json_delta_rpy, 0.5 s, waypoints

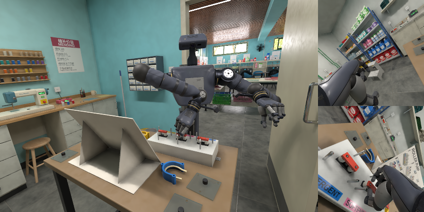R 444 -137 83, -18 -33 -93, 88 -48 0, 12, tips 18 28 106, 17 66 108, 7 44 71, -10 41 63, -22 40 56. L 537 218 152, 46 -6 -89, -88 12 -46, 41, tips 15 -8 117, 15 -85 119, 6 -43 74, -10 -40 66, -21 -39 59. Base. Camera 1115 -228 415, -97 -2 -25, -1 100 -7

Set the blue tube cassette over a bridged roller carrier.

{"right": {"position": {"x": 14.4, "y": -5.2, "z": 37.3}, "rotation": {"roll": 0.0, "pitch": 0.0, "yaw": 0.4}, "thumb": {"thumb_x": 0.4, "thumb_y": 0.9, "thumb_z": 0.2}, "index": {"index_x": -0.2, "index_y": 0.2, "index_z": 0.1}, "middle": {"middle_x": 0.0, "middle_y": -0.1, "middle_z": 1.4}, "ring": {"ring_x": 0.0, "ring_y": -0.1, "ring_z": 2.6}, "little": {"little_x": 0.4, "little_y": -0.5, "little_z": 2.6}}, "left": {"position": {"x": -0.1, "y": -0.2, "z": 0.0}, "rotation": {"roll": -0.1, "pitch": 0.0, "yaw": -0.5}, "thumb": {"thumb_x": -0.1, "thumb_y": 0.1, "thumb_z": 0.0}, "index": {"index_x": -0.2, "index_y": -0.1, "index_z": 0.1}, "middle": {"middle_x": 0.0, "middle_y": -1.0, "middle_z": -1.7}, "ring": {"ring_x": 0.0, "ring_y": -0.9, "ring_z": -0.6}, "little": {"little_x": 0.2, "little_y": 0.0, "little_z": -0.3}}, "base": {"forward": 0.0, "left": 0.0, "turn_left": 0.1}}
